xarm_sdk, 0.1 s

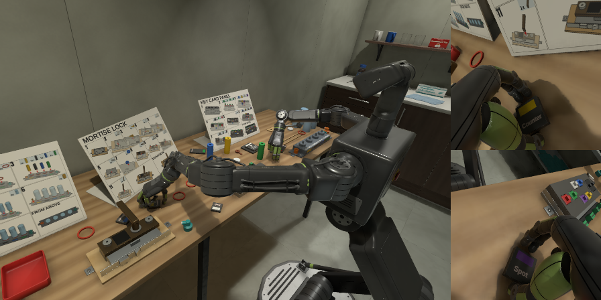R 477 -232 14, 0 0 -100, -46 89 0, 54, tips 15 13 124, 24 83 126, 6 81 125, -10 40 66, -21 39 60. L 581 476 14, 0 0 -100, -52 -85 0, 55, tips 15 -12 125, 24 -82 125, 6 -82 125, -10 -40 67, -22 -39 60. Base. Camera -111 830 703, 59 -64 -50, -71 -70 7
right.set_servo_cartesian([477.3, -231.8, 14.4, 179.9, -0.1, -152.9])
right.set_gripper_position(474)
right.move_thumb(15.2, 13.4, 124.3)
right.move_index(23.6, 82.8, 125.6)
right.move_middle(6.4, 81.1, 125.1)
right.move_ring(-9.7, 40.1, 65.6)
right.move_little(-21.3, 38.9, 59.8)
left.set_servo_cartesian([581.2, 475.7, 14.4, 180.0, -0.3, -31.5])
left.set_gripper_position(484)
left.move_thumb(14.9, -12.1, 124.5)
left.move_index(23.8, -81.7, 125.4)
left.move_middle(6.1, -81.6, 124.9)
left.move_ring(-10.0, -40.0, 66.6)
left.move_little(-21.6, -38.9, 59.5)
base.move(0.0, 0.0, 0.0)

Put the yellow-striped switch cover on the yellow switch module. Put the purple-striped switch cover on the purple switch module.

right.set_servo_cartesian([478.2, -232.1, 12.6, 180.0, -0.2, -152.9])
right.set_gripper_position(364)
right.move_thumb(15.3, 20.9, 124.3)
right.move_index(23.7, 73.8, 125.6)
right.move_middle(6.4, 72.7, 125.1)
right.move_ring(-9.7, 40.9, 65.9)
right.move_little(-21.0, 38.9, 60.5)
left.set_servo_cartesian([580.4, 475.4, 10.8, 180.0, 0.0, -31.6])
left.set_gripper_position(411)
left.move_thumb(14.9, -16.1, 124.5)
left.move_index(23.8, -77.7, 125.4)
left.move_middle(6.1, -79.4, 124.9)
left.move_ring(-10.1, -40.1, 66.9)
left.move_little(-21.2, -39.5, 59.1)
base.move(0.0, 0.1, 0.0)
